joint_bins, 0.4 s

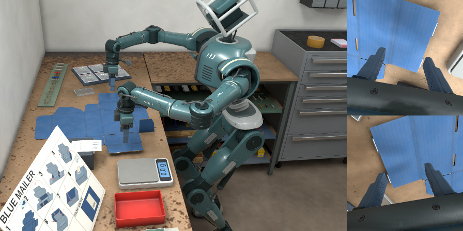R joints 86 46 -86 88 88 -86 41, 530 -235 75, 6 8 -100, -1 100 8, 66. L joints 82 45 -81 88 86 -88 43, 527 229 76, 5 -9 -99, 0 100 -9, 66. Torso joints 318. Base. Camera 691 1509 913, -24 -83 -50, -97 24 6

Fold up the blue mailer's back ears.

130 87 126 81 106 147 124 152 133 87 125 82 100 147 123 153 128 128 128 128
